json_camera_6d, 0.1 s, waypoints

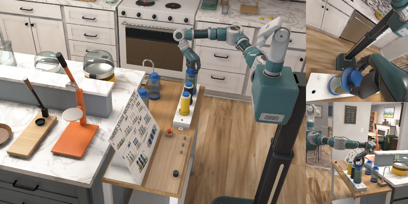R 241 -204 2108, -2 80 60, 77 39 -50, 39, tips 16 19 124, 24 73 126, 6 73 126, -10 41 66, -21 39 60. Base. Camera 2185, 2 -80 -60
{"arm": {"position": [0.241, -0.204, 2.108], "rotation": [0.635, -0.455, 0.624, 0.772, 0.391, -0.501], "gripper": 0.039, "thumb": [0.016, 0.019, 0.124], "index": [0.024, 0.073, 0.126], "middle": [0.006, 0.073, 0.126], "ring": [-0.010, 0.041, 0.066], "little": [-0.021, 0.039, 0.060]}, "base": [0.000, 0.000, 0.000]}

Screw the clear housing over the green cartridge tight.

{"arm": {"position": [0.240, -0.204, 2.108], "rotation": [0.650, -0.447, 0.614, 0.760, 0.399, -0.514], "gripper": 0.035, "thumb": [0.015, 0.018, 0.124], "index": [0.024, 0.067, 0.126], "middle": [0.006, 0.072, 0.126], "ring": [-0.010, 0.041, 0.065], "little": [-0.021, 0.039, 0.060]}, "base": [0.000, 0.000, 0.000]}
